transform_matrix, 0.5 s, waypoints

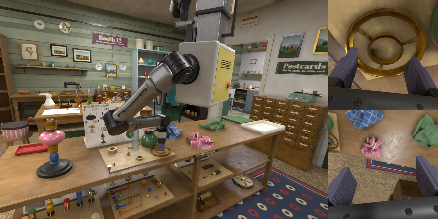R 351 -434 587, 0 0 -100, 0 -100 0, 94. L 246 19 55, 0 0 -100, 61 -79 0, 75. Base. Camera -319 811 524, 56 -80 -23, -81 -58 6
right matrix: 1.000 0.001 0.000 0.351 0.001 -1.000 -0.001 -0.434 0.000 0.001 -1.000 0.587; gripper: 0.094
left matrix: 0.794 0.608 0.001 0.246 0.608 -0.794 -0.001 0.019 0.000 0.001 -1.000 0.055; gripper: 0.075
base: 0.000 0.000 0.000

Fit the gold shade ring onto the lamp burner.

right matrix: 1.000 0.001 0.001 0.351 0.001 -1.000 -0.001 -0.434 0.001 0.001 -1.000 0.587
left matrix: 0.797 0.604 0.000 0.248 0.604 -0.797 0.005 0.016 0.002 -0.004 -1.000 0.027; gripper: 0.051
